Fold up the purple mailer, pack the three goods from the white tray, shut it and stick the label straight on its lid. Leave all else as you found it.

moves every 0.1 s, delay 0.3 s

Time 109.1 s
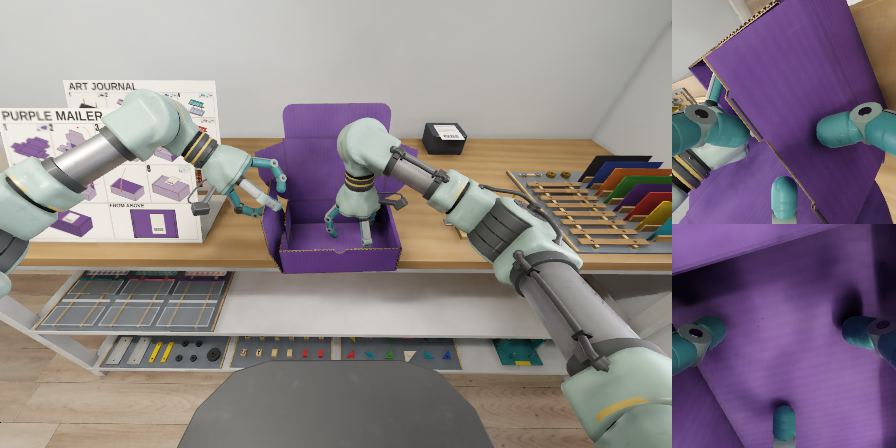C543 R512614361499600500432499427085t500449647i544525646m457525647e568572321 L473585356569572502428569498047t500531633i527484633m473485633e388560301 E500543

L525515500500500510500
L523520500500500511500t500500499
L519521500500500510500
Rm493503501 L512516500500500507500t500501501
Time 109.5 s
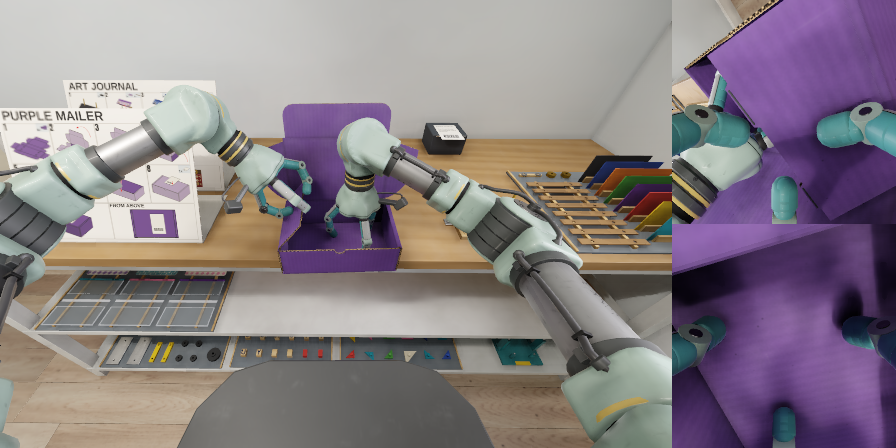C543 R512614361499600499432499427086t500449647i544525646m455526646e568572321 L485587356562578502422562498047t500531632i527484633m473485633e397557308 E500543

Rm494503501 L503506500
Rm495502501 L485491500500500497500
Ri500503501 L467479499500500492500t500500501
Rm496502501 L450477499500500490500t500501502
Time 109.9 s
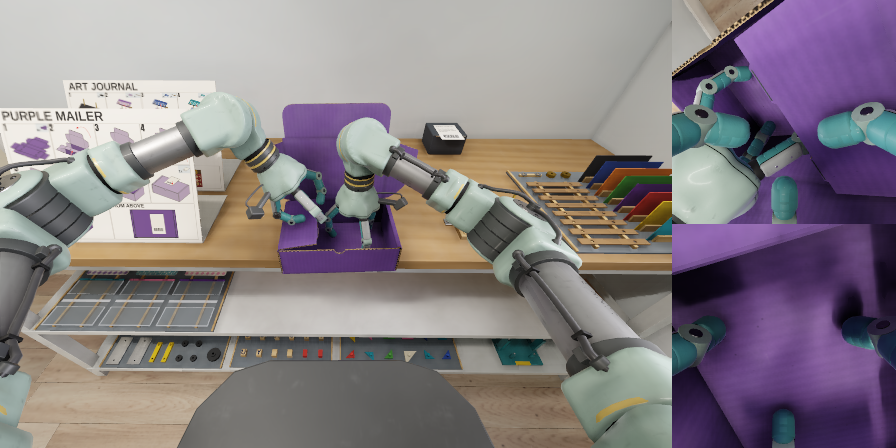C543 R512614361500600499432499427087t500449647i543525646m454526646e567572321 L491593356553585502415553498047t500532632i527484633m473485633e404556312 E500543

Rm497502501 L442483498500500489500
Rm497501501 L440491498500500490500
Rm497501501 L440497498500500490500
Rm498501501 L441500498500500490500e468510470
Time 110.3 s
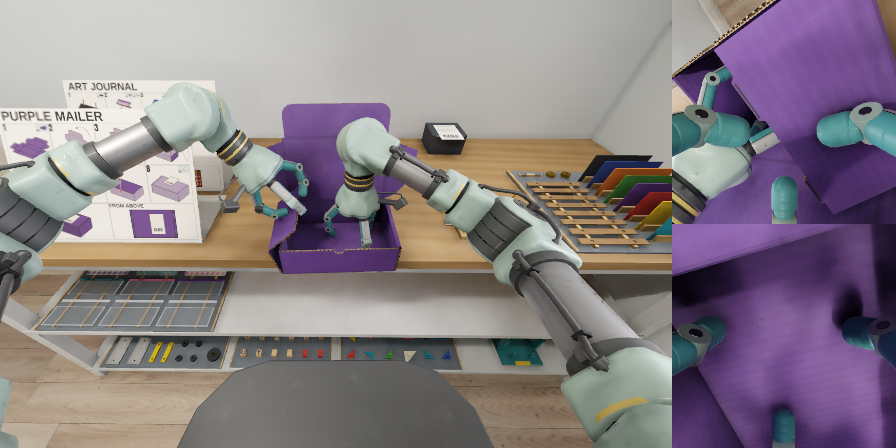C543 R512614361499600499432499427087t500449647i544525646m454526647e567572321 L476586356561579502421561498047t500532634i527484633m473485633e393556305 E500543

L441504497500500490500t500499499
Rm498501501 L443509497500500490500
Rm499501501 L448517498500500490500t500500499
L469532499500500492500t500500499
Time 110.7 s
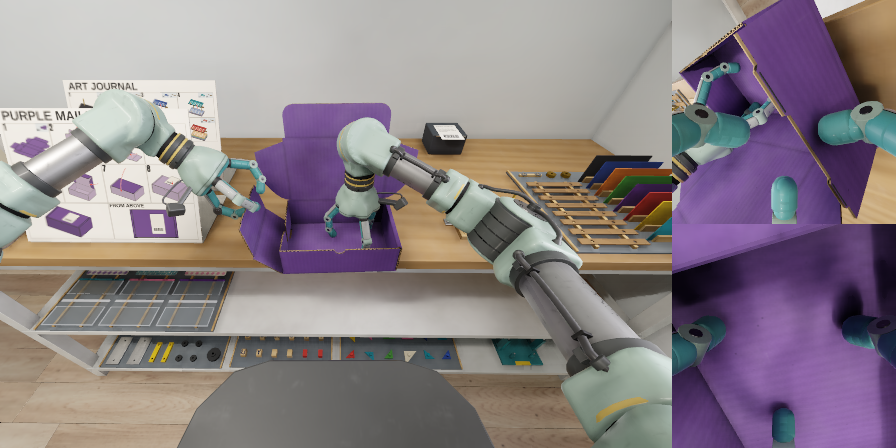C543 R512614361499600499432499427087t500449647i544525646m454526647e568572321 L458586355569572503428570498047t500532634i527484633m473485633e383559297 E500543

L491542500500500494500
Rm499501501 L505535499
L505518500500500498500
Rm500501501
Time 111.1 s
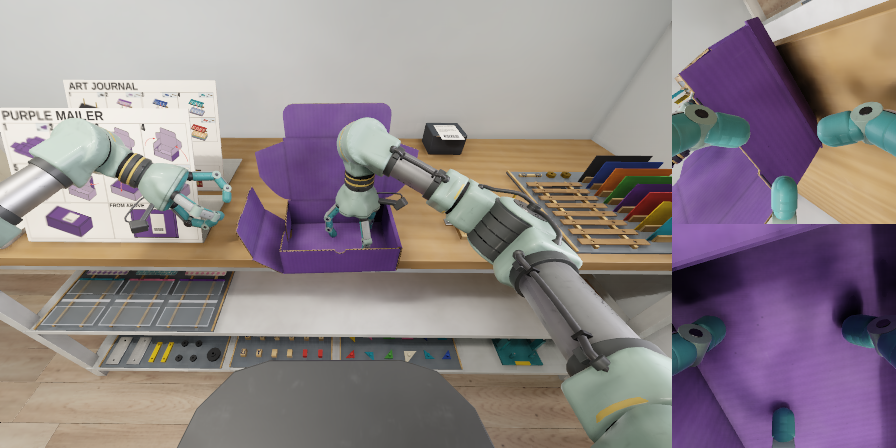C543 R512614361499600500432499427086t500449647i544525647m455526647e568572321 L442595355578563503437578498047t500531633i527484633m473485633e376568287 E500543

hold
L501498499
Ri498504501 L503498499
Rm501500500 L515498500
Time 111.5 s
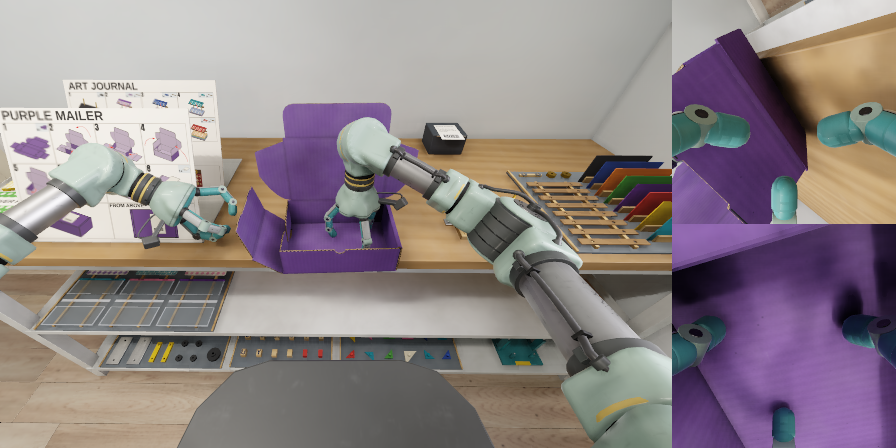C543 R512614361499600500432499427086t500449647i544525647m455526647e568572321 L443600355579561503439579498047t500531633i527484633m473485633e376571286 E500543

L529498501
L540498501
Rm502500501 L542497501e514500517
L542495500
L541494500
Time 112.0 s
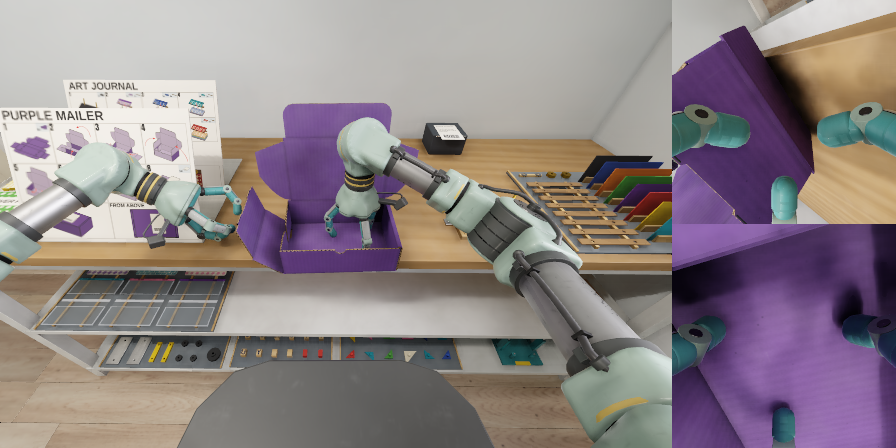C543 R512614361499600499432499427086t500449647i544525646m455526646e568572321 L448600355579561503439579498047t500531633i527484633m473485633e377571287 E500543

Ri497504501m503500501 L537494500
L534495500500500501500
Rm503499501 L529495500500500504500m500499500
L527494500500500507500
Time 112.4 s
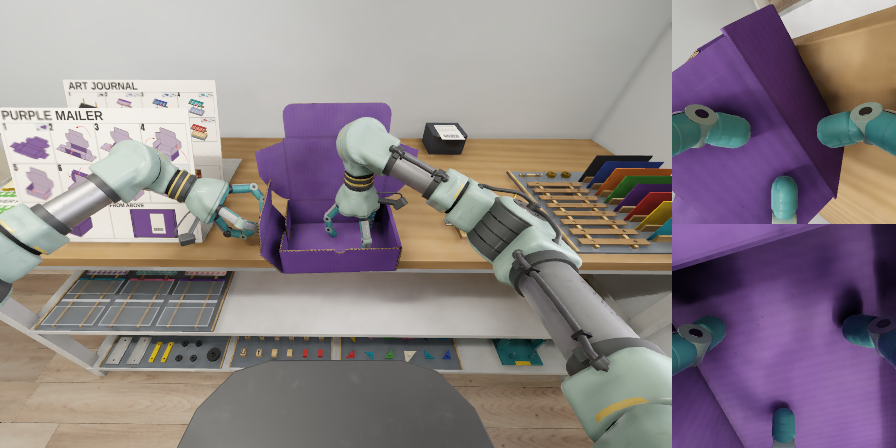C543 R512614361499600499432499427086t500449647i544525647m455526646e568572321 L462599355579561503439579498047t500531633i527484632m473485633e381571293 E500543

Rm504499501 L521496501500500512500
L516500500500500518500
L511502500500500521500
Ri496504501 L507503500499500523500m499499500
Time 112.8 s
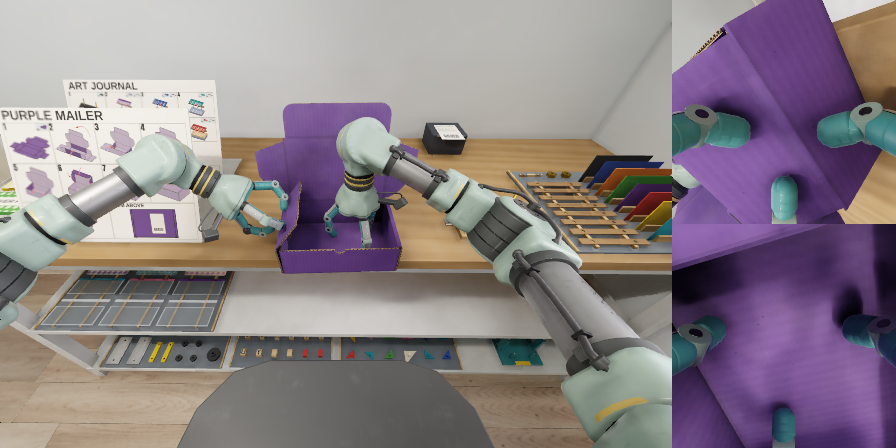C543 R512614361499600499432499427086t500449647i545525647m455526647e568572321 L474597356576565503435576498046t500531632i527484632m473484632e388568300 E500543

L505504500499500523500
Rm505499501 L505505500499500524500
L505506500499500524500i501500501m499499501
Rm505499500 L504507500499500524500
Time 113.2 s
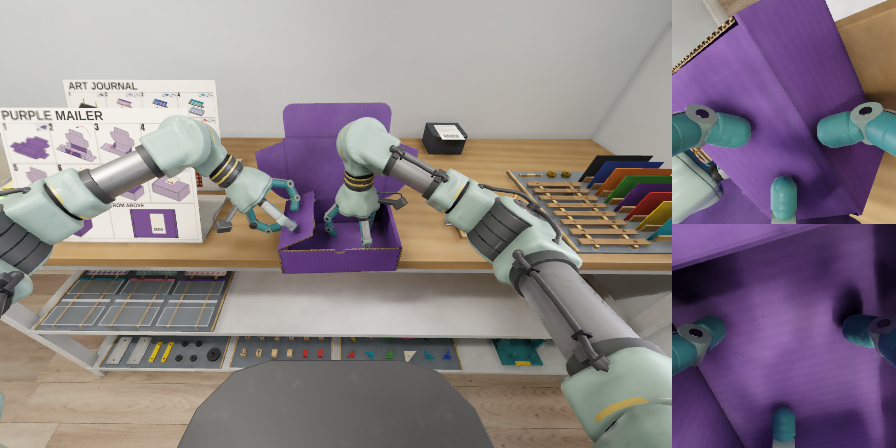C543 R512614361499600499432499427086t500449647i545525647m455526647e568572321 L477598356560580502420560498046t500531632i527484632m473484632e393561305 E500543

Ri496505501 L503508499499500524500
Rm506499500 L503509499499500524500m499500501
L502511499499500524500i501499502
Ri495505501 L502511499500500522500m499500501
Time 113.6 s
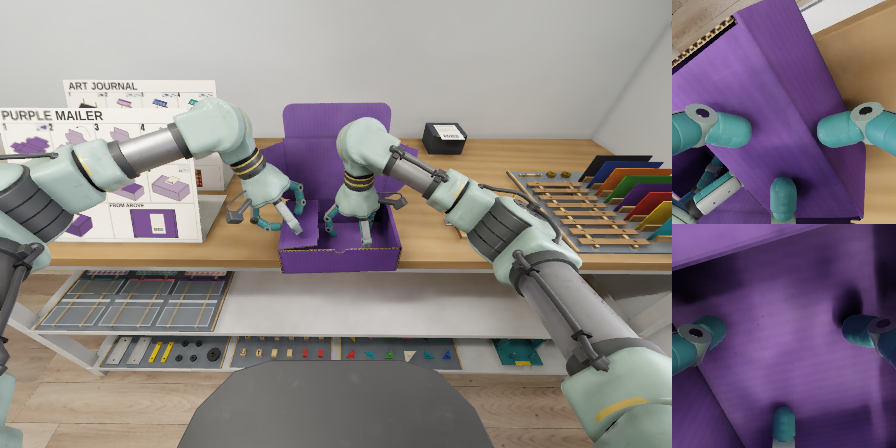C543 R512614361499600500432499427086t500449647i544525647m455526647e567572321 L477600356535594501406535497047t500531632i527485632m473484632e402551311 E500543

Rm507498501 L501508500500500516500
Rm507498500 L500505500i502499502
hold
Li502499502
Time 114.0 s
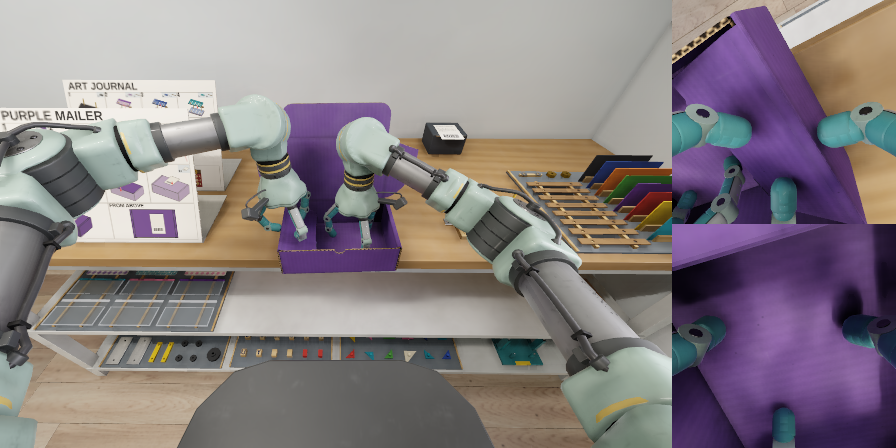C543 R512614361499600499432499427086t500449647i544525647m455526646e567572321 L477604356504600500400504497047t500531632i527485632m472484633e417542317 E500543

Rm507498500
Li502499502
L499504499m500501500
Ri496504500 L499512499
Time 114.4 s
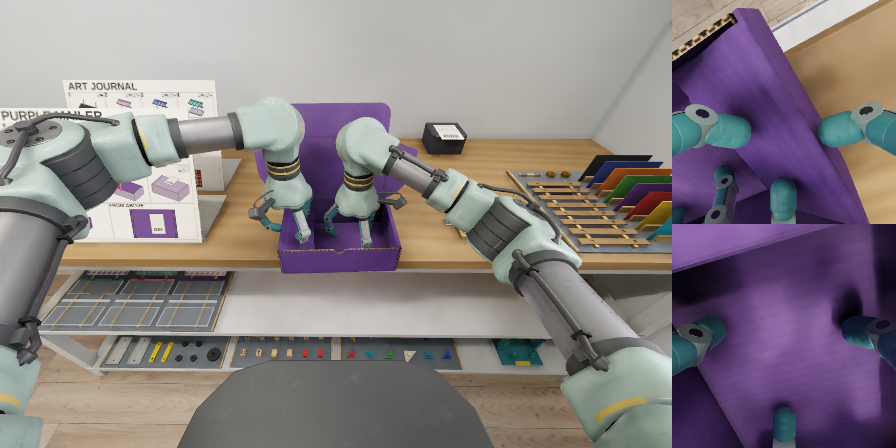C543 R512614361500600499432499427086t500449647i544525647m456526646e567572321 L477604356500600500400500497047t500532632i527484632m472484633e418541317 E500543

Rm506498501 L499521500
L499527500
Rm506498501 L499527500i502500501
Ri496504501 L499519500
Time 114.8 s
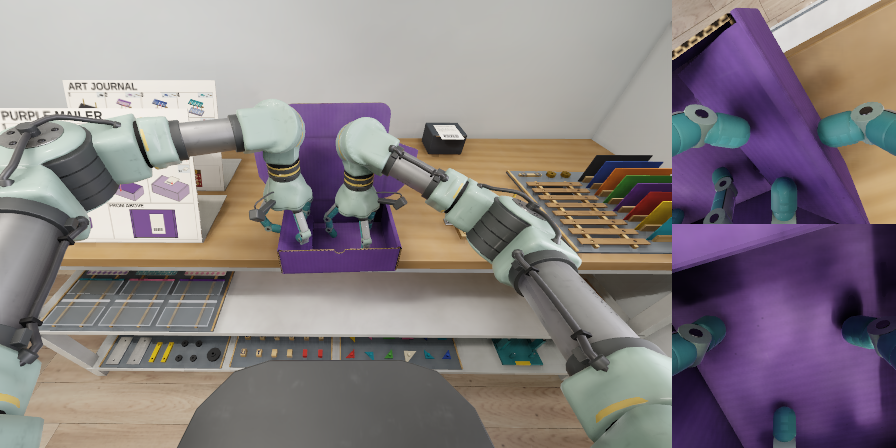C543 R512614361500600499432499427085t500449647i544525647m457525646e567572321 L477606356500600501400500497047t500532632i527484633m473484632e418542318 E500543

Rm505498501 L499510499
Li500501500m499501501
hold
Ri496503501m504498501
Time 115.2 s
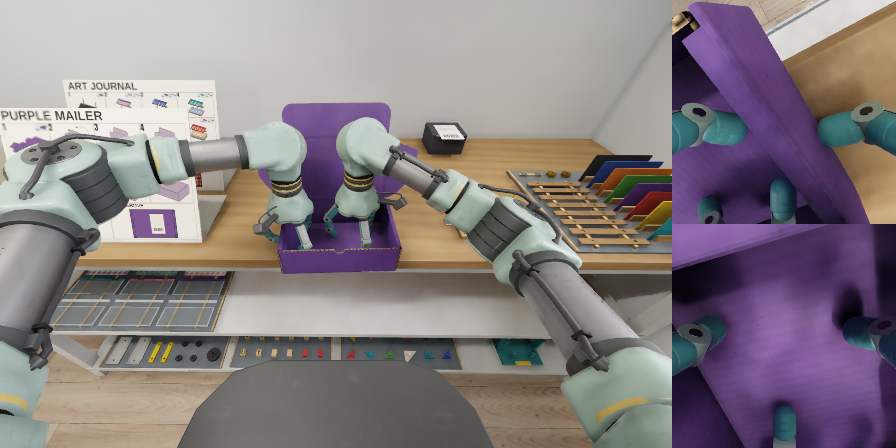C543 R512614361499600500432499427085t500449647i544526646m457525646e567572321 L477614356500600500400500497049t500532633i529483634m473484632e418548318 E500543

L499500500t500498500i497502499m503502499
L498500500t500493498i490506495m510506495
L497500500500500501500t500488495i482510490m517510490
L496500499t500487494i481511489m518511489
Ri497503501m503499500 L496499499500500502500i488509493m512508493
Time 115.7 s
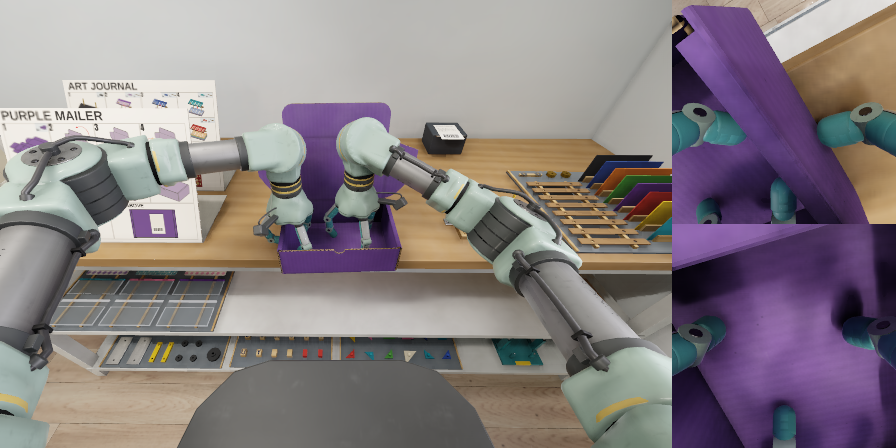C543 R512614361499600500432499427084t500449647i543526646m457525647e567572321 L477614356500600500400500497047t500531633i528484634m473484633e418548318 E500543

L496499499500500502500t500484493i489510494m511510495
L495499500
L494500500500500502500t500483492i491510495m509510496
L494501499500500502500m508511494
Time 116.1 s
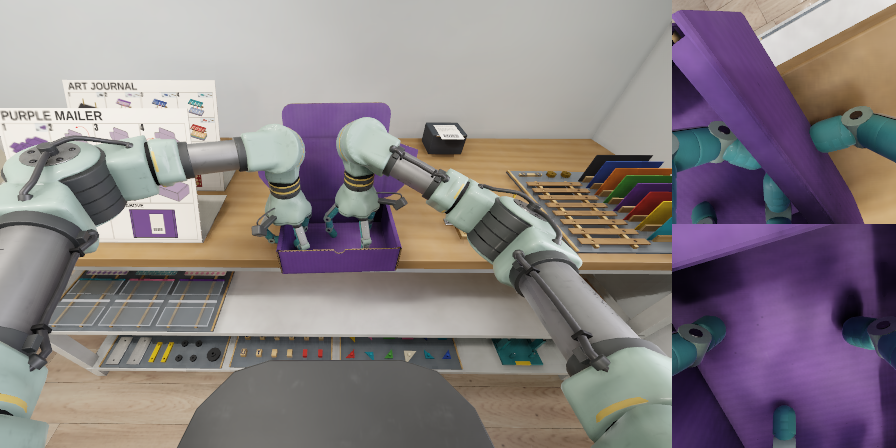C543 R512614361499600499432499427085t500449647i543526646m457525647e567572321 L476614356499600500400499497024t500526631i512488626m488488626e417548318 E500543

Ri498502501m503498501 L493501499500500503500
L493501499
Lt500483491i492512494m509512494
hold
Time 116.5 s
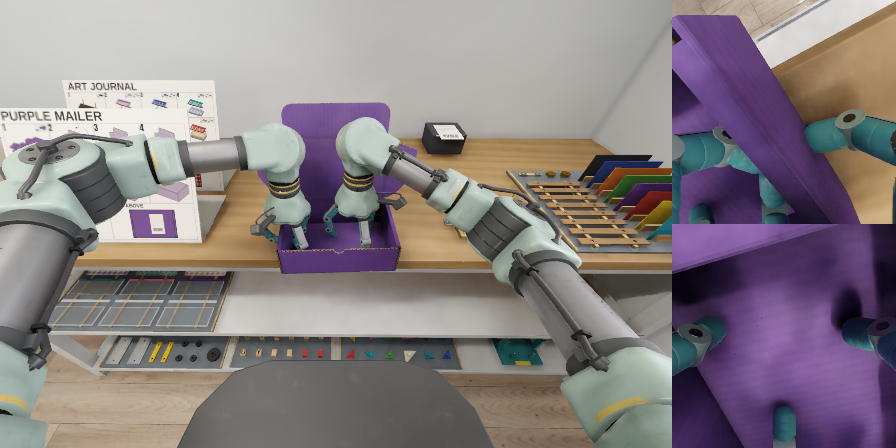C543 R512614361499600499432499427085t500449647i543526647m457525646e567572321 L475614356497600500400497497017t500521632i508488626m492488626e417548318 E500543

Ri499502501 Lt500485491i491511494m510511494
Lt500485491i490509494m510510494
L500499499500500497500i489508493m510509493
Ri498502501m502499500 L500499499500500493500
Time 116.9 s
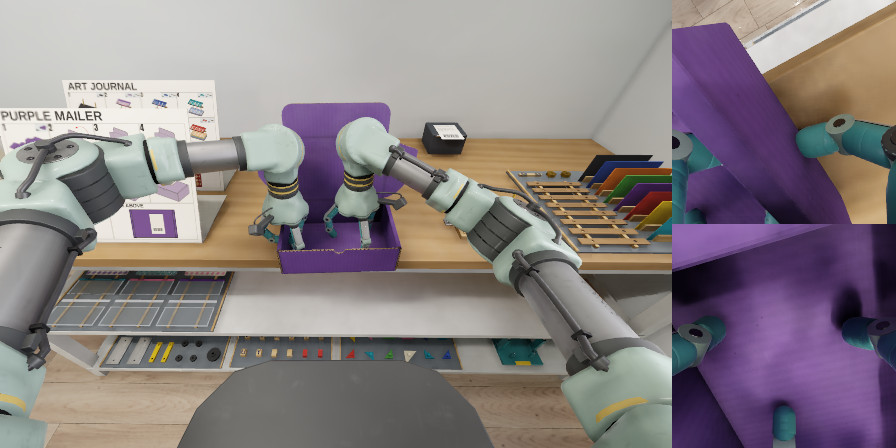C543 R512614361499600499432499427084t500449647i543525647m457525647e567572321 L473615356495600500400495497007t500515631i507493626m494493626e417547318 E500543

Rm501499500 L499499499500500490500t500486491i489509491m511509491
L499498500500500489500
L500498500500500488500
Rm501500501 L500498500500500489500
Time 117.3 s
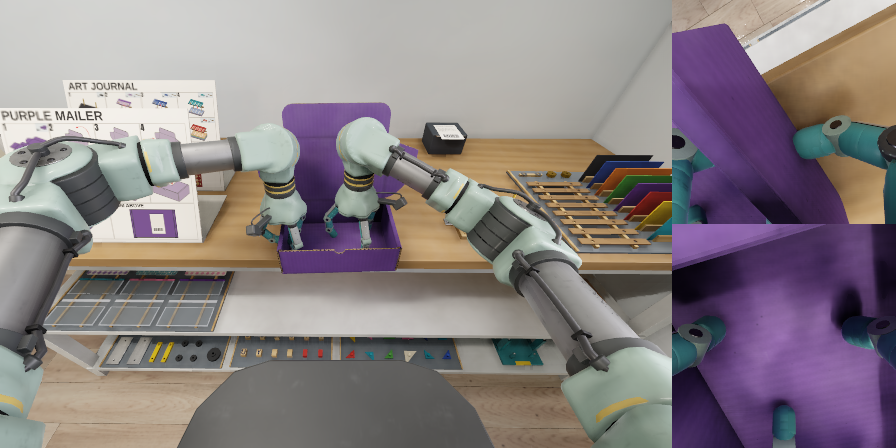C543 R512614361499600499432499427084t500449647i543525647m457525647e567572321 L473614356500600500400500497006t500515632i507494628m494494628e416548317 E500543

Ri499502501 L500498499500500492500
L501499499500500497500t500486490
Rm500500501 L501500499500500505500
L502501499500500513500
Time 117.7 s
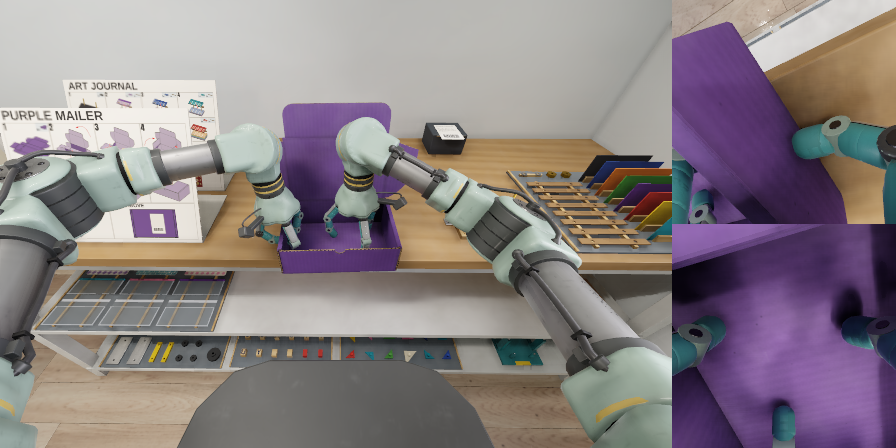C543 R512614361500600499432499427084t500449647i543525647m457525646e567572321 L474614356514599500401514497006t500515632i507493629m494493629e409552315 E500543

L502502500500500518500
L502502500499500518500
L501502500499500513500
Rm499501501
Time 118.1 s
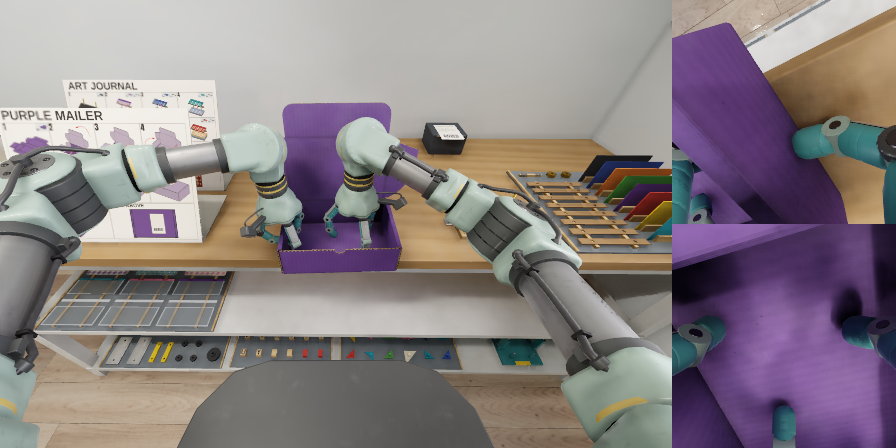C543 R512614361499600499432499427084t500449647i543525647m457525646e567572321 L474614356503600500400503497006t500515632i507493629m494493628e414549317 E500543

hold
hold
R501486499
R501463499i500502501
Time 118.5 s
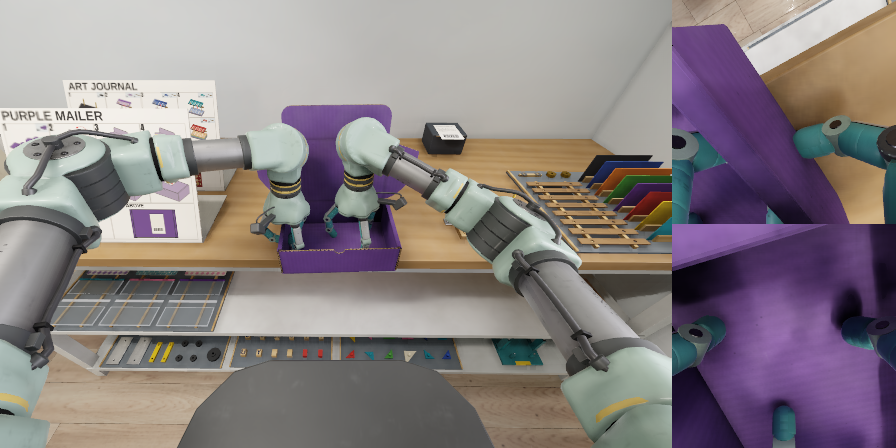C543 R512614361499600499432499427084t500449647i543525647m457525647e567572321 L473614356492600500400492497006t500515633i507494628m494494628e419546319 E500543

R502442499i501501500
R505436495501500500500i501499499m500500499
R518446487501499500500i501498499
R532460478500497500500e535474493
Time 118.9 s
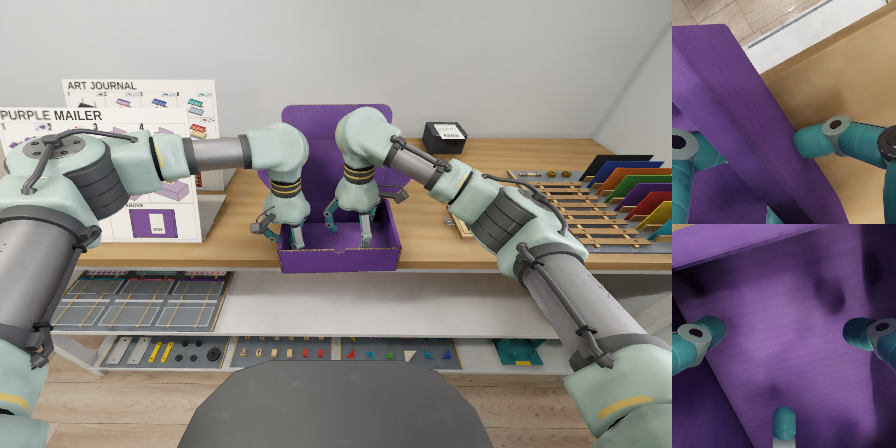C543 R512604361500600500431500427086t500449647i543527647m456526647e568563321 L473614356492600499400492497006t500515633i507494628m494494628e420546318 E500543

R545476471500496500500e549482488
R551487467499495500500e557486482
R554492466499495500500e559490478
R554494464499495500500
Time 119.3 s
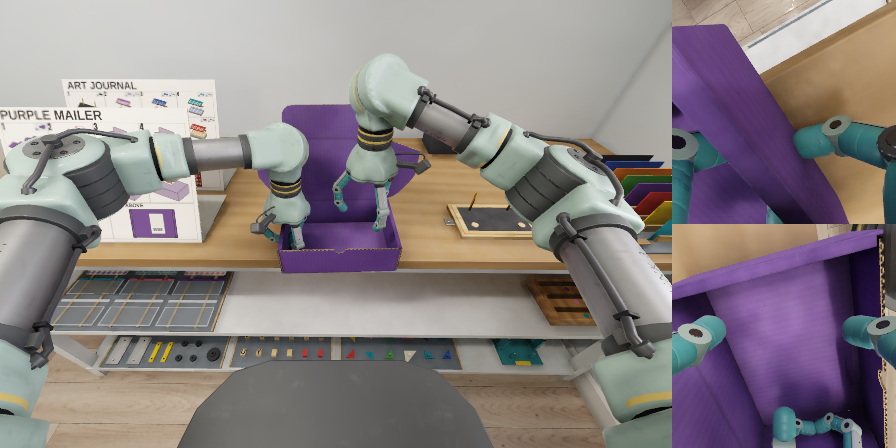C543 R519589356500600501433500426085t500449647i544525647m456526646e575551321 L474614356492600500400492497006t500515633i507494628m494494628e420546318 E500543

R554494464499495500500
R554493465499495500500
R554494465499495500500e551493464
R554494465499495500500
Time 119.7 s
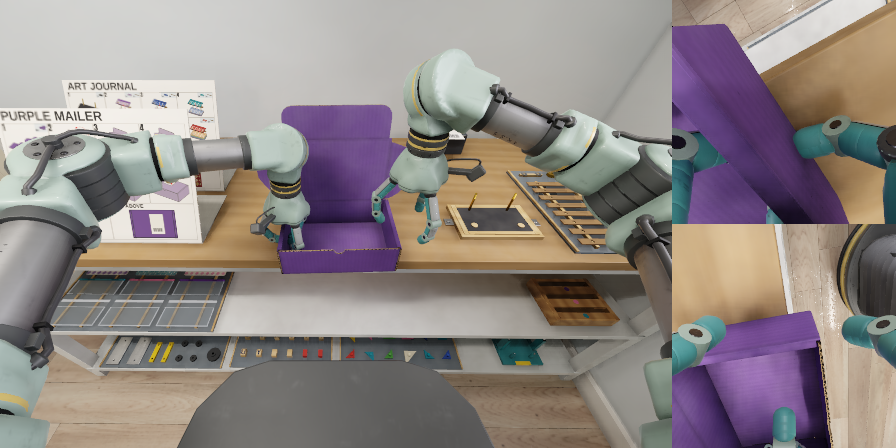C543 R538587344500600501438500422085t500449647i544525647m456526646e595548313 L473615356492600499400492497006t500515633i507494628m494494628e419546318 E500543

R554494465499495499500
R554493465499495499500
R553494465500495499500e541495451
R553494465500495500500e539499448
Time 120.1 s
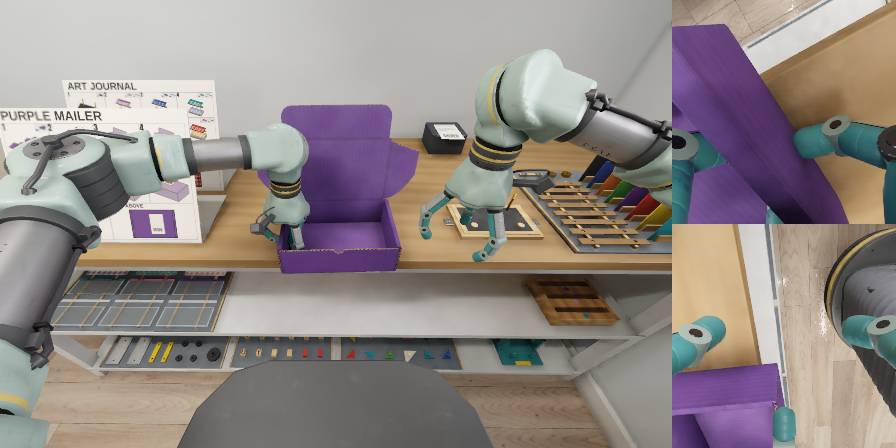C543 R558585332500600500443500418085t500449647i544525647m456526646e615545300 L473614356492600500400492497006t500515633i507494628m494494628e419546318 E500543

R553494465499496500500e535499446
R553493465499496500500e531502445
R552493465499495499500e528502443
R549494467500495499500
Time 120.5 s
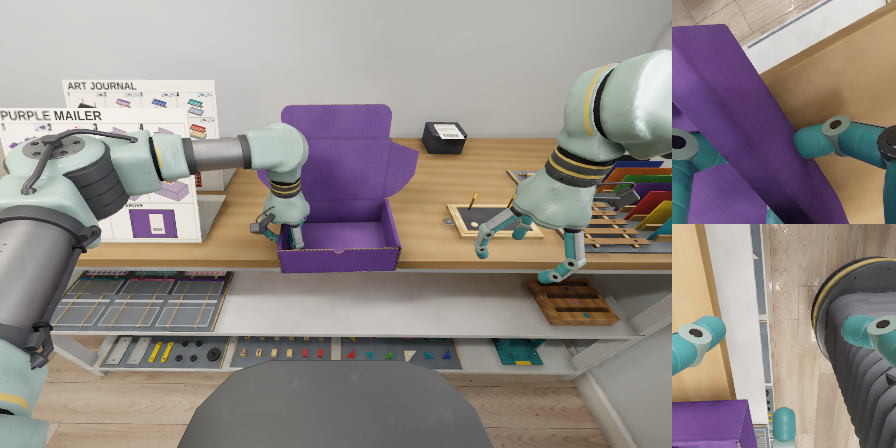C543 R577583320500600501448500415085t500449647i544525647m456526646e630544283 L473614356492600500400492497006t500515633i507494628m494494628e419546318 E500543

R533495477
R516497488
hold
hold
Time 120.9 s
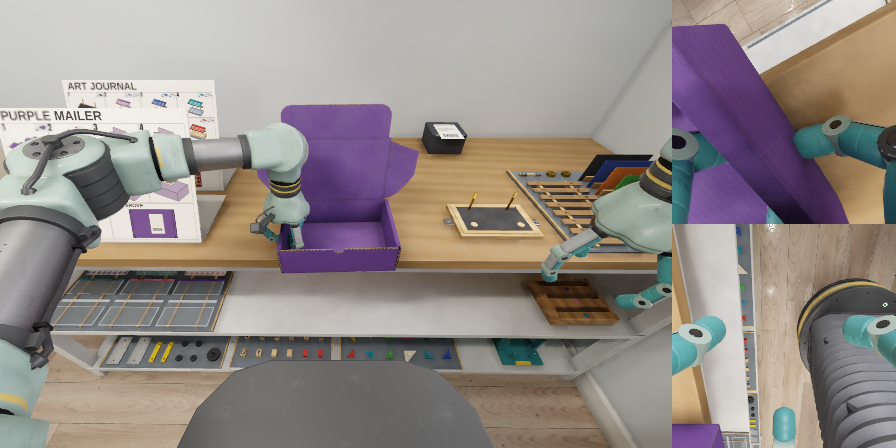C543 R596581308500600500453500412085t500449647i544525647m456526646e641545262 L473614356492600500400491497006t500515633i507494628m494494628e419546318 E500543

hold
hold
hold
hold
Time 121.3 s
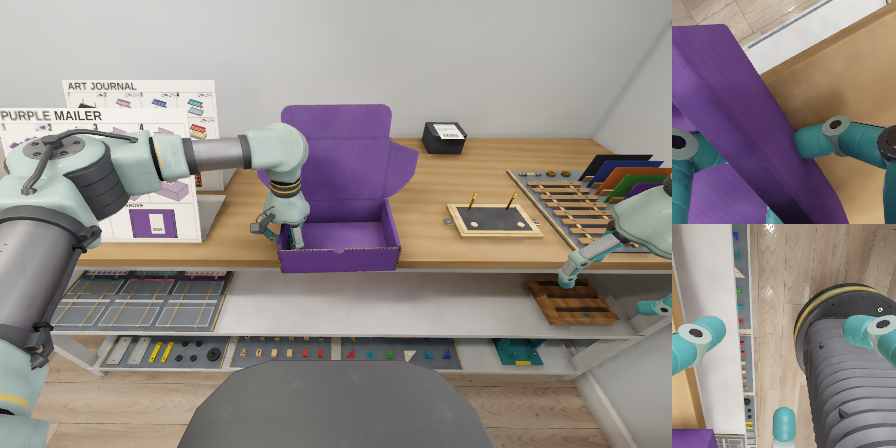C543 R598581306500600500453500412085t500449647i544525647m456526646e642546257 L473614356492600499400492497006t500515633i507494628m494494628e419546318 E500543

R498498500
hold
hold
R499499499
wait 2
B507497500
B518493500
B530488500
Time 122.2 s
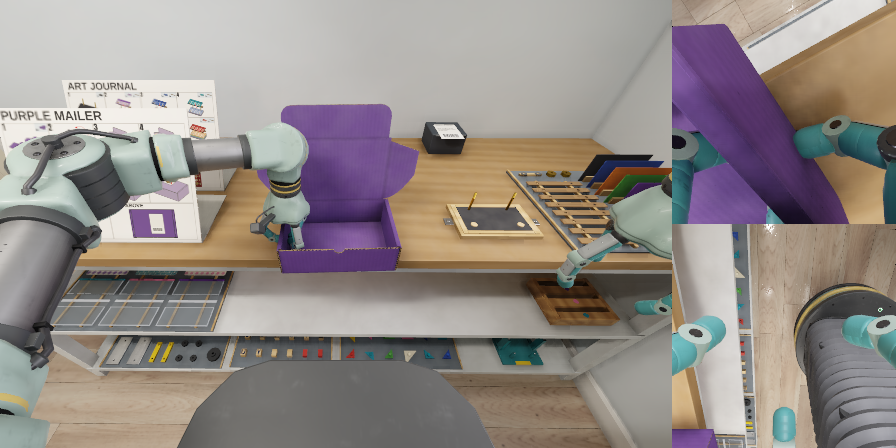C543 R598581307500600500453500412085t500449647i544525647m456526646e642545258 L473614356492600499400492497006t500515633i507494628m494494628e419546318 E500543

B539485500
B546482500
B549481500
B548481500
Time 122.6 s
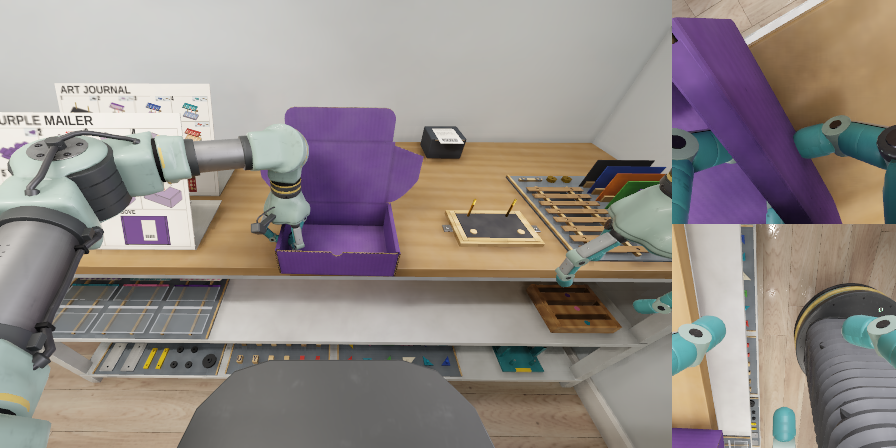C543 R598581308501600500453501412085t500449647i544525647m456526646e642546257 L473614357492600500400492497006t500515633i507494628m494493628e419547318 E500543

B542483500
B534486500
Lm510509491 B522491500
B510496500
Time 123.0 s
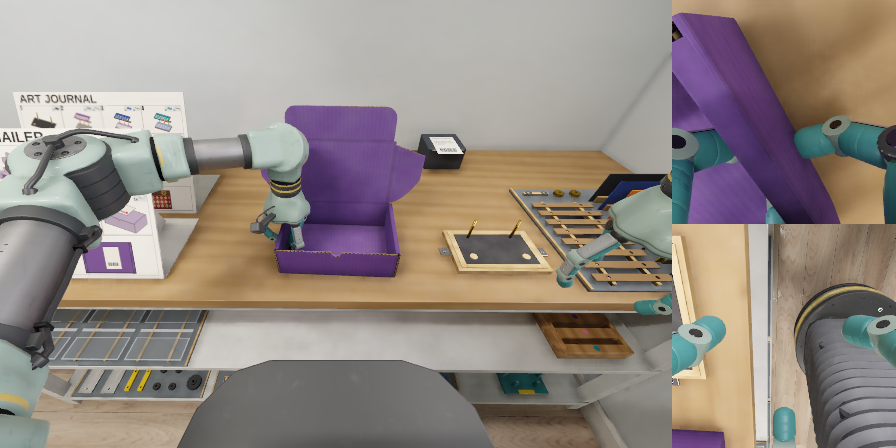C543 R598581306500600500453500412085t500449647i544525647m456526646e642545257 L473614356491600499400491497006t500515632i507494628m495494628e419546317 E500543

hold
hold
hold
hold
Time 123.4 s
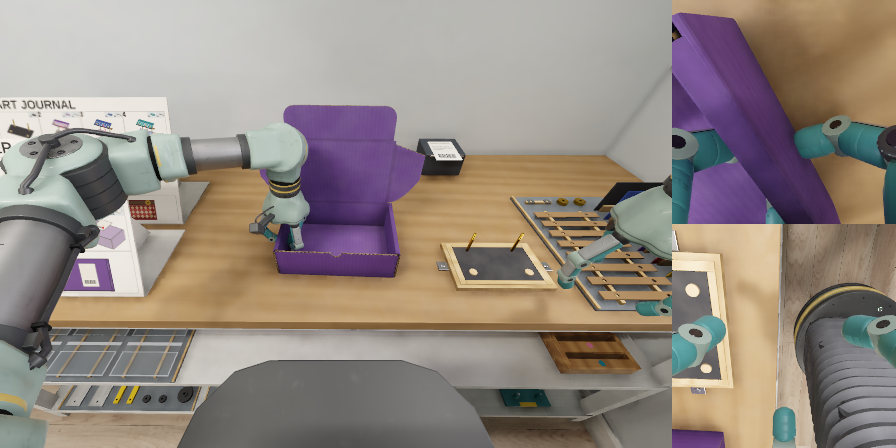C543 R597581306500600500453500412085t500449647i544525647m456526646e642545256 L473614355491600499400491497006t500515632i507494628m494493628e418546317 E500543

hold
hold
hold
hold
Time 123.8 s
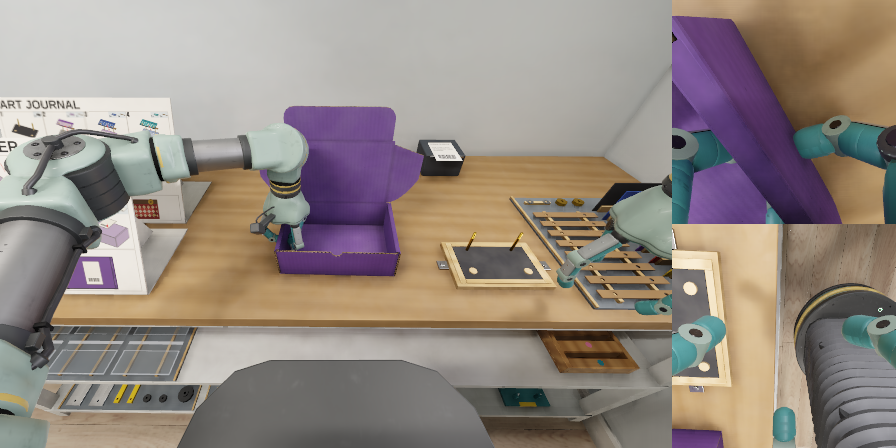C543 R598581307500600500453500412085t500449647i544525647m456526646e642545258 L473614356492600499400492497006t500515632i507494628m495493628e419546318 E500543

L497499498500504495500t500493495i494505495m506505495
L496499497500506491500t500501500i499500500m501500500
L496498497500506492500t500502500i501499500m499499500
Lt500503500i503499500m498499500
Lt500504500i504499500m497498500
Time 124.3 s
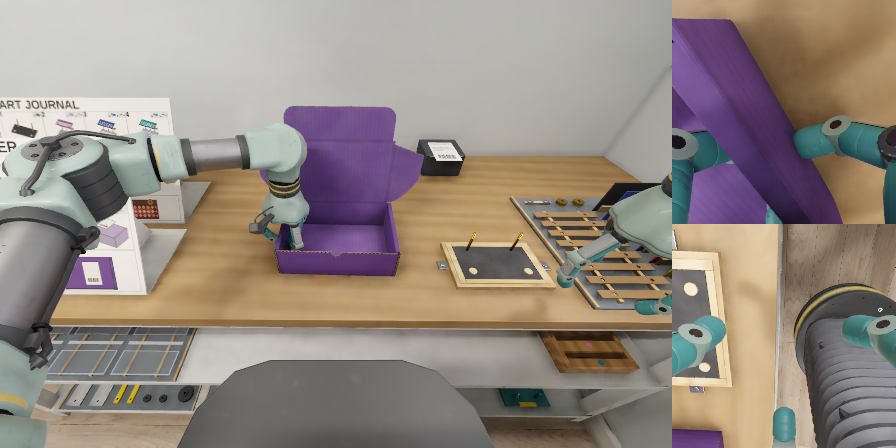C543 R598581307500600500453500412085t500449647i544525647m456526646e642545258 L473614356494600500400494499006t500515632i507494629m494493628e418547318 E500543

L500497499t500508501i508496501m491496501
Lt500514500i517492503m482492503
L499494499501500499500t500511500m483493503
L499482499i511495502
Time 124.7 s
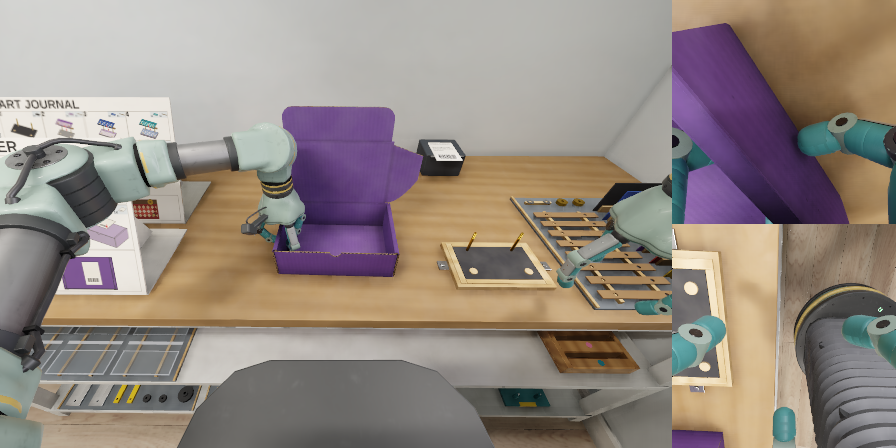C543 R598581306500600500453500412085t500449647i544525647m456526646e642545257 L473614355499600500400500503016t500521633i511491629m491491629e414549317 E500543

L499468499m494498501
L499457499500500500500
L498457499m499500501
L491470501
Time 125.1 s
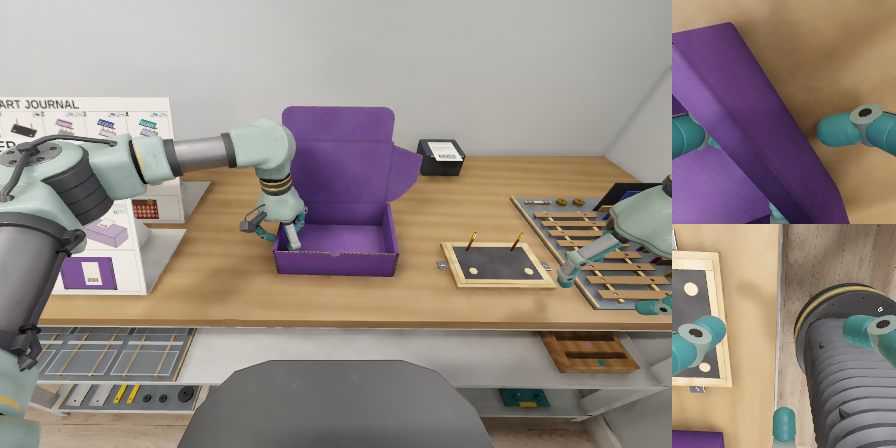C543 R598581306500600500453500412085t500449647i544525647m456526646e642545257 L473611355500600500400500503045t500531633i525485632m475484632e414548316 E500543

L484487502
L484503502
L491510501
L497513499
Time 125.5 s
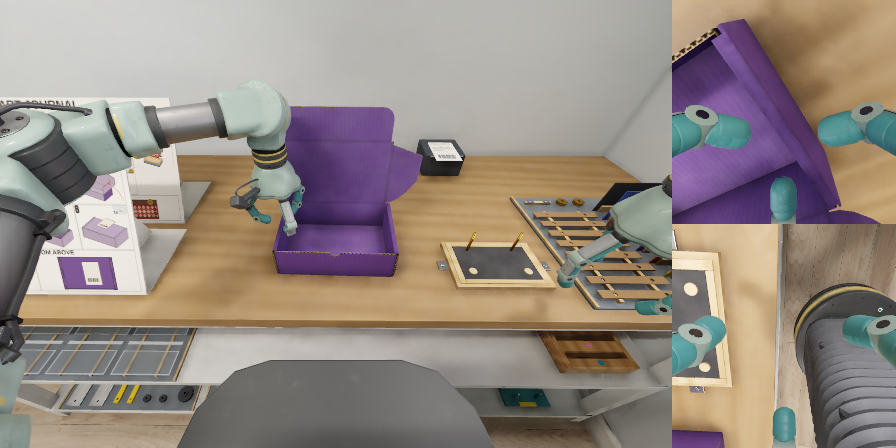C543 R598581306500600500453500412085t500449647i544525647m456526646e642545258 L471598356500600500400500503047t500532633i526484632m473484632e413538315 E500543

L500512498i501500501
L499512498
L498510499m499499502
L497503499i502498504m500498503
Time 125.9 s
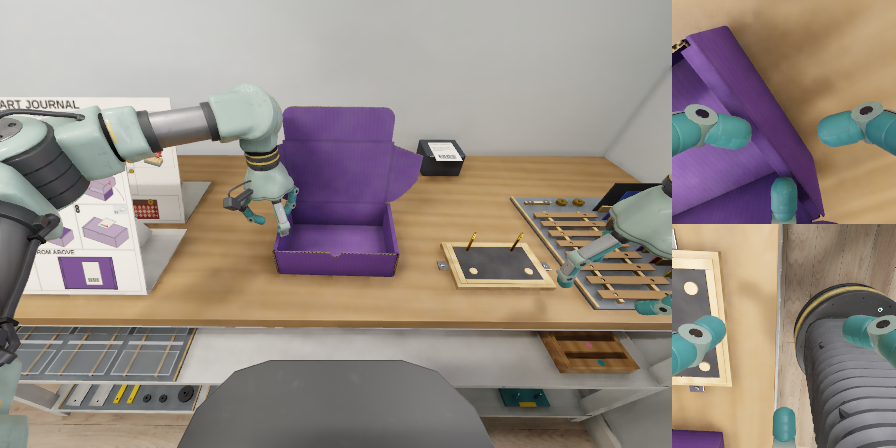C543 R598581307500600500453500412085t500449647i544525647m456526646e642546258 L468600357501600501400501503046t500532633i527485631m473485631e411540315 E500543

L497495499
L498486499i502498504m499498504
L497479495500501501500
L487478479500507500500m499500500
